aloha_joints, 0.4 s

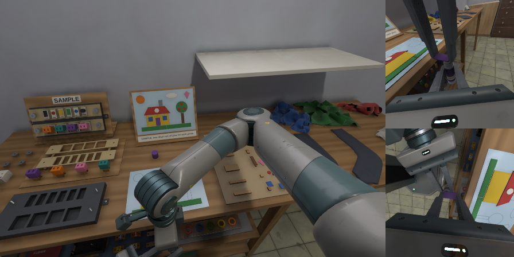R joints 78 10 -96 134 -104 94 34, 328 10 837, 1 -3 -100, 100 0 1, 39. L joints 54 43 -126 140 -41 -51 -97, 321 3 775, 42 -80 -42, -88 -47 0, 27. Torso joints 670. Base. Head -12 39. Camera 138 -15 1406, 76 -16 -63, -21 -98 0
[0.944, 0.749, -2.205, 2.452, -0.719, -0.892, -1.695, 0.21, 1.360, 0.172, -1.683, 2.338, -1.815, 1.636, 0.598, 0.30, 0.670, 0.000, 0.000, 0.000, -0.208, 0.680]

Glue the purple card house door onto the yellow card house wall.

[0.944, 0.749, -2.206, 2.453, -0.720, -0.891, -1.695, 0.00, 1.391, 0.215, -1.635, 2.177, -1.781, 1.590, 0.401, 0.24, 0.670, 0.000, 0.000, 0.000, -0.208, 0.680]
